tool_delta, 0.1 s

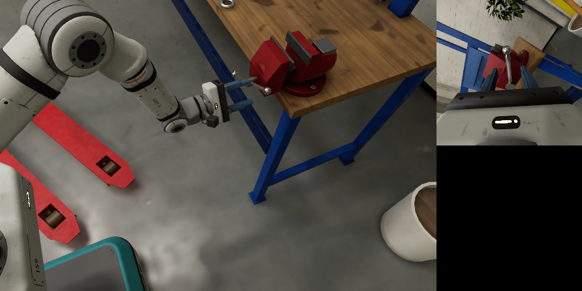R 109 620 560, 91 0 42, 21 87 -45, 50. Camera 1597, 4 85 52, 100 -4 0

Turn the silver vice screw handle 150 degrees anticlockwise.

R502498526500500500500
